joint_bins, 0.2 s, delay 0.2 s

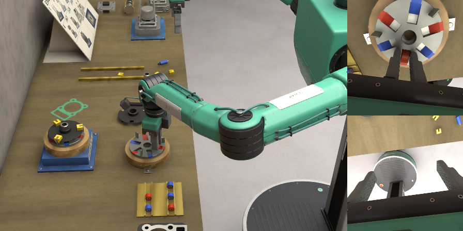R joints 114 48 -95 107 109 -97 60, 533 -224 299, 0 0 -100, 0 -100 0, 110. L joints 89 29 -100 91 89 -80 40, 623 111 55, 0 0 -100, -38 -92 0, 17. Torso joints 582. Camera 656 1341 1082, -6 -80 -60, -100 8 -1

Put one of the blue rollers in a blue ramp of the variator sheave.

128 128 128 128 128 128 128 255 133 133 132 132 132 122 131 39 128
